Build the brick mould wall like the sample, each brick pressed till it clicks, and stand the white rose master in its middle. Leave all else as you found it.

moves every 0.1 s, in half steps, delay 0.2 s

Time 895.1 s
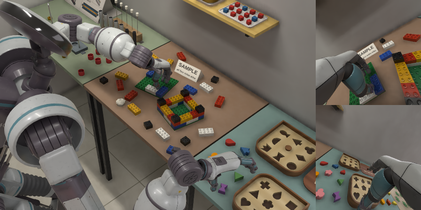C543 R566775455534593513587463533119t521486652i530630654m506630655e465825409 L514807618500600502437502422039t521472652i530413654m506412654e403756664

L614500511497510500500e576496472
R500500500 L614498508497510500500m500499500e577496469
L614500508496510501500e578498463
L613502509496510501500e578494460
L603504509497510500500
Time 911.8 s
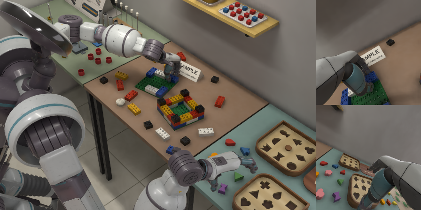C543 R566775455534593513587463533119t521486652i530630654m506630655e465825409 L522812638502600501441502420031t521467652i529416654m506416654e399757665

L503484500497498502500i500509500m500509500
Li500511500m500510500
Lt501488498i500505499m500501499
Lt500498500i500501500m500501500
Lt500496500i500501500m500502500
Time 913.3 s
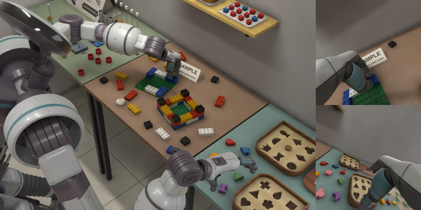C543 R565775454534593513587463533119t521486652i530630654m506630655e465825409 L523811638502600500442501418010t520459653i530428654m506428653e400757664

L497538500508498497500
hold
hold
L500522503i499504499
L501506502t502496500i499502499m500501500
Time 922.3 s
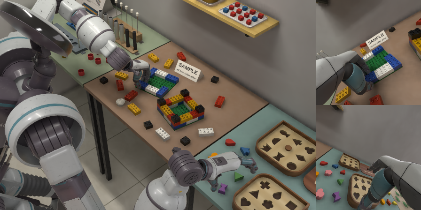C543 R566775455534593513587463533119t521486652i530630654m506630655e466825410 L484814625503600505441506419026t521464653i529419654m505418654e383720672

L501512502
L500520500
L500532500
L500540500
L498538501
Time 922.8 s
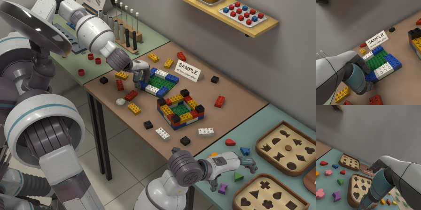C543 R566775455534593513587463533119t521486652i530630654m506630655e465825410 L484815625504600506441507419025t521464653i529419654m505419654e384721672

L498536501
hold
hold
L498520501t502486497i500509498m500504499e506500498
Re502500499 L498508501t500499500i500500501m500501500e503492500
L500504500t500501500i500499500m500500499
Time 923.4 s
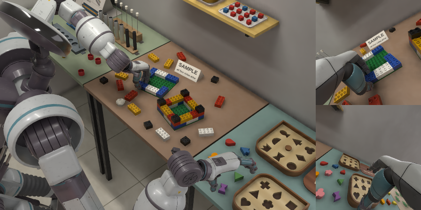C543 R565775454534593513587463533119t521486652i530630654m506630655e465825410 L484815625504600506441507419026t521465653i529419654m505418654e384721672

L500502500m500499500
L500498500t500500499m500499500
L500492500498500501500t500501500i500499500m500499500
L502476503492498503500t500501500i500498500m500498500
L506464505489496506500i501499500m501501500
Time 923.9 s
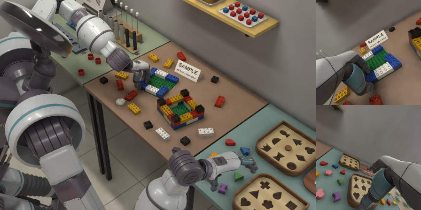C543 R566775455534593513587463533119t521486652i530630654m506630655e466825409 L484814625503600505441506419031t521467653i529417654m505417654e384720672

L505470504491496505500t501500500m501505500
L502486503494498502500i501499500m501509500
L501494502
L500498500498500501500t501490498i500506499m500500499
Lt500500501i500501500m499500500
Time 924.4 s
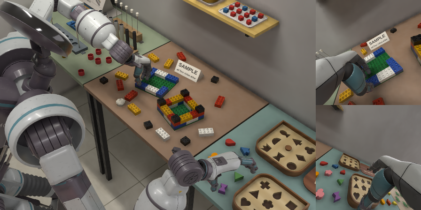C543 R566775455534593513587463533119t521486652i530630654m506630655e466825409 L485808626500600499443499418029t521468653i530415654m506422654e381717672

L500502500t500498501i500503501m500503501
Lt500498501i500504501m500503501
Li500508500m500504500
Lt500495500
L500506500t500495500i500506500m500502500
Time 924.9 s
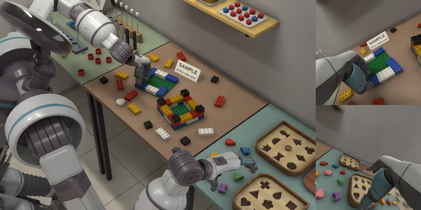C543 R566775455534593513587463533119t521486652i530630654m506630655e466825409 L485808626500600498443498418020t522463653i530420655m506425655e381717672

L500512500e503500500
L500522500t500495498i500503499m500502499e506502501
L500528500t501486496i500509497m500505498e512504499
L498532501t500501500i500501500m500499500e507514500
L498540501503500500500t501496499i500503499m500502500e508520501
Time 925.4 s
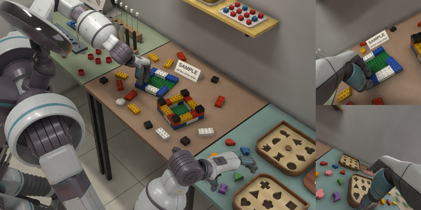C543 R566775455534593513587463533119t521486652i530630654m506630655e465825410 L485811626500600498443499418008t521457652i530429654m506428654e382717672

L497542500509500495500e517520499
Re504502499 L496542498514500492500
L496542501511500494500t501496500
hold
hold
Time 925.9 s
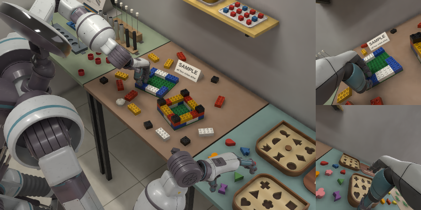C543 R565775454535593513587463533119t521486652i530630654m506630655e466825409 L485811625505600506443507418009t520457652i530429654m505426654e384718671

hold
L501524504
L502508503498500501500
L503496508491500505500
L503488510486500508500
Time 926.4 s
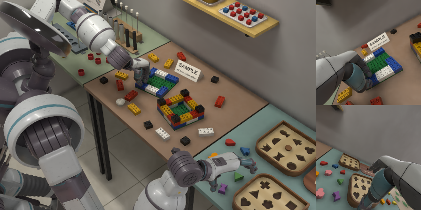C543 R566775455534593513587463533119t521486652i530630654m506630655e465825409 L485810625504600505443506418007t521456652i530430653m505426655e384718671

L500492507489502506500t501497499
L498502501t501497499i500501500
L500518500500500500500t501497499i500502500m500501500
L500530500t500497500
L501540502t501496499i500502499m500501500
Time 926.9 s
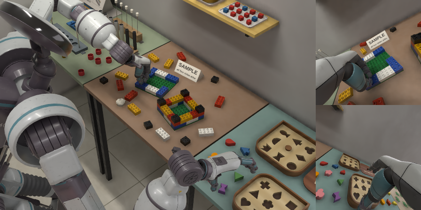C543 R566775455534593513587463533119t521486652i530630654m506630655e466825409 L485810626500600498442498418001t522452651i530432653m506430653e381717672

L500552503t501500501i499500500m500499501
L497554502508500497500t501501501e519520498
L496554501515498491500i500501500e526520498
L498554504512498493500e522524499
L499554508
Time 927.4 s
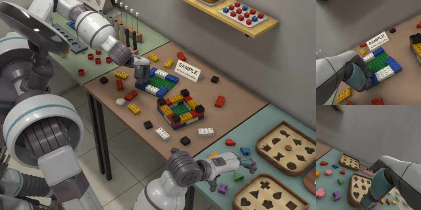C543 R565775454534593513587463533119t521486652i530630654m506630655e465825409 L485810625504600503443505418000t519449650i529430654m506431653e383718672

hold
hold
L503534508
L505516506
L505500506
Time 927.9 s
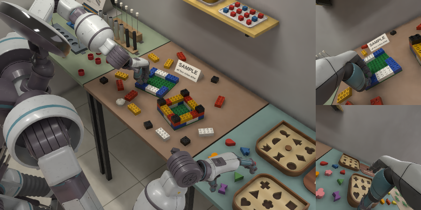C543 R565775454534593513587463533119t521486652i530630654m506630655e465825409 L485810625505600505443507418000t519449650i530430654m506430653e383719672

L504488505501500502500t503501501i500502500m500501500e500490500
L503474500t503498500i500503500e500480500
L503462490
L506456462500504500500t500504500i500496500m500496500
L514456433497508502500t500515502i500488501m500487501
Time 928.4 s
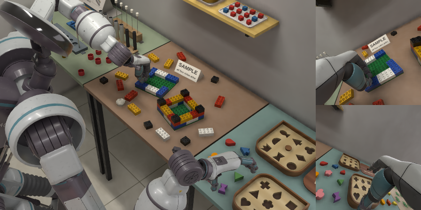C543 R566775455534593513587463533119t521486652i530630654m506630655e466825409 L485806626504600505443506418000t522451651i530433654m506431654e383717671

L521470409498510504500t500521502i500483501m500482501e579472485
L527486394496510505500t500518502i500482501m500485501e600476479
L528494388496512505500t500510500e606486474
Re500502500 L525498388495512504500m500497500e606490467
L526496389495512504500e606488461
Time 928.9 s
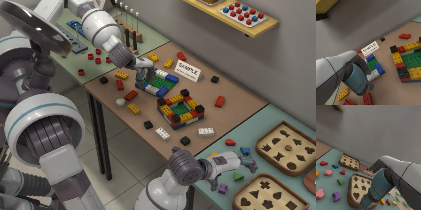C543 R566775455534593513587464533119t521486652i530630654m506630655e465825409 L490798604502600502436503423036t522470654i530415655m506413655e397711668

L525500388496512505500e609492454
L528494388495512504500e605492447
L526498387495512504500e601500445
L528496388495512504500e598502440
L526500389495512504500e594504435
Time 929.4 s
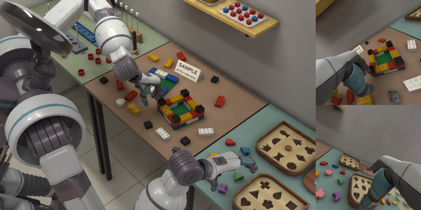C543 R566775455534593513587463533119t521486652i530630654m506630655e466825409 L497797571498600499428498431040t522472653i530411655m506411655e432708654

L526502389495512504500e588500435
L523510392495512504500e583508431
L519534413495510504500e567530443
L514556439496508501500e550542454
L508556471
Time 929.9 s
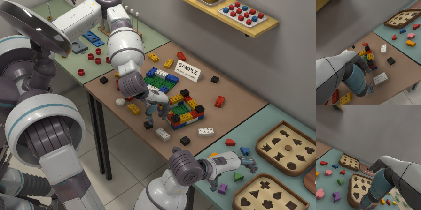C543 R566775455534593513587463533119t521486652i530630654m506630655e466825409 L503800543494600496421493439040t522472653i530411655m506411655e455711636

L502540493
L498524501
L498508501500500500500
L501500502
hold
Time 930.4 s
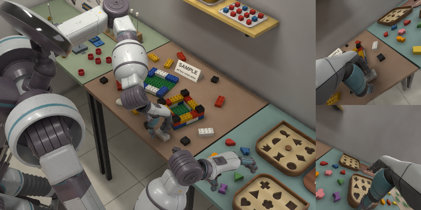C543 R566775455534593513587463533119t521486652i530630654m506630655e466825409 L504809539494600495420492441041t522472653i530411655m506411655e459718633

hold
hold
L498506504
L498512507499500498500
L499514506
L498512501
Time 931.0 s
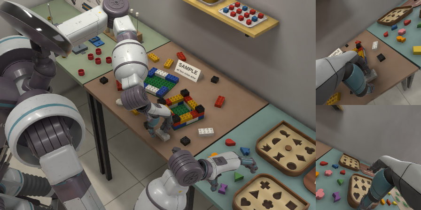C543 R566775455534593513587463533119t521486652i530630654m506630655e466825409 L504810539494600495420492441041t522472653i530411655m506411655e458718634

L492510493
L485510487m500499500
L477510480e513502485
L473508478
L481500485
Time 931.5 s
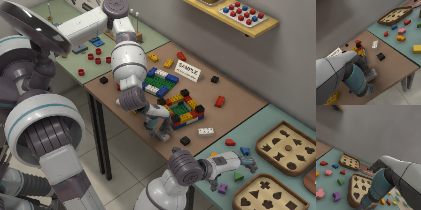C543 R566775455534593513587463533119t521486652i530630654m506630655e466825409 L502810538496600494420494441041t522472653i530411655m506411655e459719633

L494492495
L515490513506500498500
L527494525511500491500
L522500519510500493500
hold
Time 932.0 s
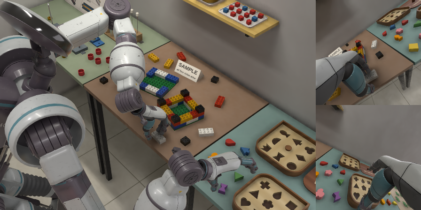C543 R566775455534593513587463533119t521486652i530630654m506630655e465825409 L500809537496600496420495441041t522472653i530411655m506411655e460718631

hold
hold
L503508500499502498500e500500497
L504520502500504500500e502504496
L504526502500504500500
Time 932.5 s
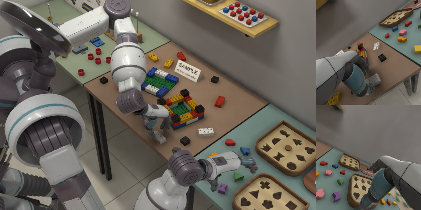C543 R566775455534593513587463533119t521486652i530630654m506630655e465825409 L503809540500600500420500441041t522472653i530411655m506411655e461717631

L501526502t500499500i500502500m500502500
L500520500t500495500i500506500m500505500
L500514500t500492500i500509500m500509500
L500508500t500490500i500511500m500511500
Lt500490500i500506500m500505500
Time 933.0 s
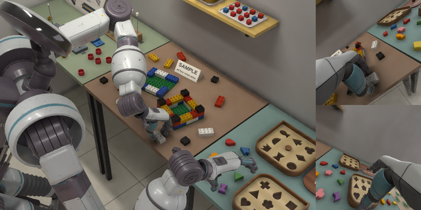C543 R566775455534593513587463533119t521486652i530630654m506630655e465825409 L504815540500600500418500442035t522470653i530415655m506414655e461721631

Lt500497499i500504499m500501499
L500502500t501486496i500510497m500504498
Lt502476492i500517494m501508496
Lt502473491i499518493m501509496
L500498500t503472491i499520493m501511496
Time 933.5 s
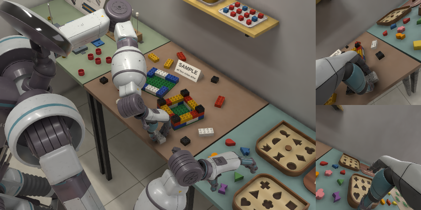C543 R566775455534593513587463533119t521486652i530630654m506630655e465825409 L504816540500600500418500442027t522466653i530420655m505419655e461721631

L500486500
L500470500e497474502
L500442500e494456499
L500418503500502500500e483446513
L495414529500510500500e453438541
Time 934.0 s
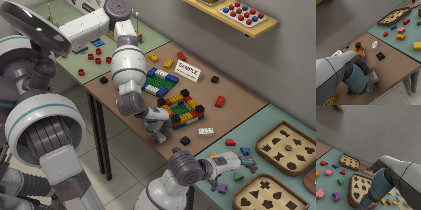C543 R566775455534593513587463533119t521486652i530630654m506630655e465825409 L504813540500600500418500442026t521466653i530420654m506420654e461719631

L489430561503522500500
L484460591503532500500
L479488604503538500500e367480599
L478502610503538500500e355492596
L480504609503538500500e347498587
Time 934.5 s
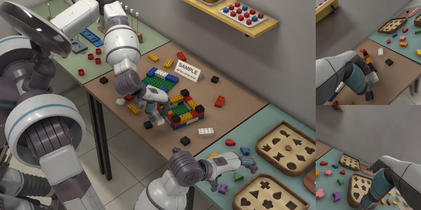C543 R566775455534593513587463533119t521486652i530630654m506630655e465825409 L502795551500600502411501455026t522466653i530420654m506420654e445705644

L480504609503540500500e340508577
L480506609502540499500e341508562
L480506609502538499500e349504546
L481506610503538500500e357506534
L480504609503540500500e363522525
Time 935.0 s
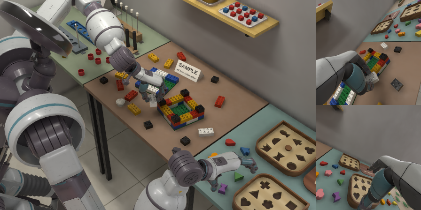C543 R566775455534593513587463533119t521486652i530630654m506630655e465825410 L496796583502600505400502493026t521466653i530420654m506420654e397705667

L480504609503540500500e375530518
L481506603503536500500e400520508
L484502598502534499500e423508501
L483506593503534500500e434504500
L484506591503534500500e449516499
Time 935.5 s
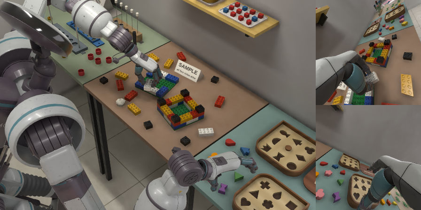C543 R566775455534593513587463533119t521486652i530630654m506630655e465825410 L492797611504600506404502528026t521466653i530420654m506420654e367710671

L484514588503532500500e456536501
L485528585503530500500e468536502
L486540571503526500500e488526501
L495538539503516500500e501516502
L499530511e508506501
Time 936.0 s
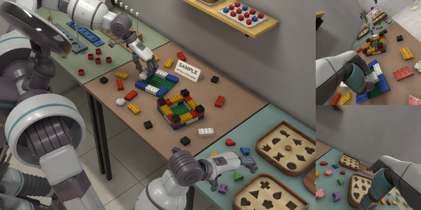C543 R566775455534593513587463533119t521486652i530630654m506630655e465825409 L488801633506600507415502552026t521466653i530420654m506420654e358716671

L500516500
hold
hold
hold
L499504498500502500500
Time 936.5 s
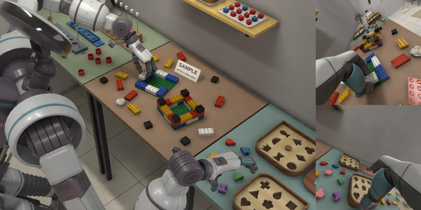C543 R566775455534593513587463533119t521486652i530630654m506630655e465825410 L487807638506600507419501558026t521466653i530420654m506420654e358718672

L500510497499502498500
L499512498
L499512498
L499508498
L499506498498500501500t504471490i500518494m500509497
